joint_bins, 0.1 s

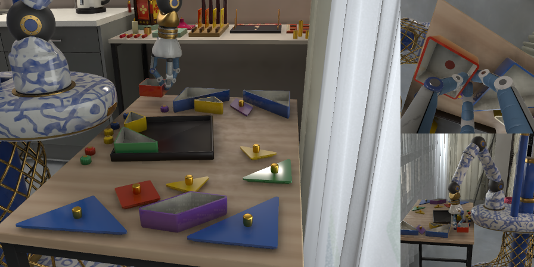R joints -32 27 10 123 1 35 41, 317 249 62, -12 1 -99, 99 -1 -12, 6, tips 0 -7 146, 11 7 147, -11 7 147. Torso joints 487. Base. Camera 679 -902 409, -20 90 -40, 98 20 -3

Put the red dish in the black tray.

137 120 130 131 126 135 110 0 128 128 128 128 128 128 128 128 128 128 128 128 128
